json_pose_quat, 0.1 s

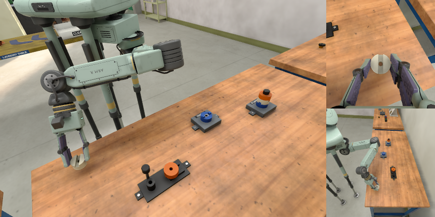R 306 -541 65, 33 -45 -83, -80 -60 1, 46. Camera 723 -723 519, -34 69 -63, 92 39 -7
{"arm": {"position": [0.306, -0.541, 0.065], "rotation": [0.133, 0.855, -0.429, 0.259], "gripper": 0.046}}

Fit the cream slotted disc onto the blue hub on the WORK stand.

{"arm": {"position": [0.343, -0.502, 0.072], "rotation": [0.124, 0.862, -0.415, 0.262], "gripper": 0.036}}
